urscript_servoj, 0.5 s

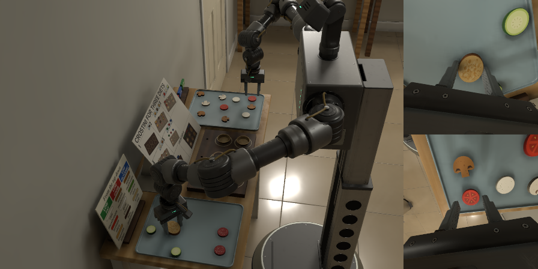R joints 93 76 -123 129 -65 -17 -132, 309 -449 46, 0 0 -100, 100 0 0, 47. L joints 86 38 -113 78 -64 1 83, 568 361 21, 1 1 -100, 74 67 1, 49. Torso joints 855. Base. Camera 275 1379 1346, 12 -75 -65, -99 -12 -5
servoj([1.6269, 1.3321, -2.1448, 2.2447, -1.1420, -0.3020, -2.3034]) # right
rq_move(146) # right
servoj([1.5011, 0.6624, -1.9726, 1.3636, -1.1206, 0.0250, 1.4548]) # left
rq_move(142) # left
set_torso([0.855])
set_base([0.000, 0.000, 0.0000])

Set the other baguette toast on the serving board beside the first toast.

servoj([1.6138, 1.3332, -2.1341, 2.2394, -1.1405, -0.3029, -2.3093]) # right
servoj([1.5886, 0.6788, -1.9452, 1.6571, -1.2110, -0.0210, 1.5716]) # left
rq_move(145) # left
set_torso([0.856])
set_base([0.000, 0.000, -0.0004])
